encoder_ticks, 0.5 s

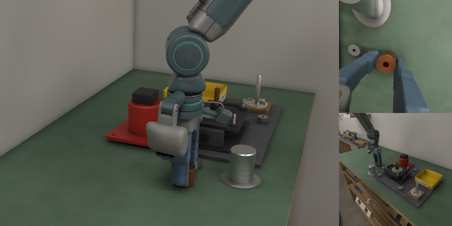R joints -37 50 93 0 37 20, 508 355 23, 0 0 -100, -28 96 0, 41. Torso joints 256. Camera 40 1086 488, 53 -77 -36, -82 -58 4
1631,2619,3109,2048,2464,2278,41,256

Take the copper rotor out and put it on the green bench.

1631,2624,3105,2047,2464,2278,53,256
